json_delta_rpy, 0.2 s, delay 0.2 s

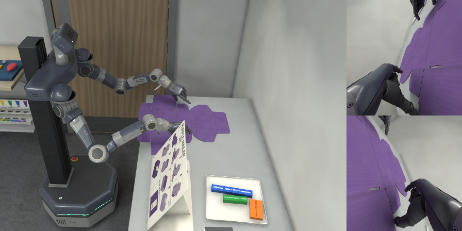R 703 -197 830, 54 -12 -83, 70 62 36, 50, tips 12 2 124, 15 92 125, 6 43 74, -10 40 66, -21 39 60. L 701 155 830, 53 12 -84, -66 68 -32, 73, tips 15 13 122, 15 -105 124, 6 -43 75, -10 -40 66, -21 -39 59. Base. Camera 611 -1575 2001, 2 80 -60, 100 1 4

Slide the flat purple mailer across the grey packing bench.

{"right": {"position": {"x": -30.2, "y": 8.5, "z": -1.9}, "rotation": {"roll": -1.7, "pitch": 0.9, "yaw": 2.2}, "grip": 0.61, "thumb": {"thumb_x": 1.7, "thumb_y": -0.1, "thumb_z": 0.6}}, "left": {"position": {"x": -27.1, "y": 5.6, "z": -1.6}, "rotation": {"roll": 1.4, "pitch": 0.5, "yaw": -0.8}, "grip": 0.78}}
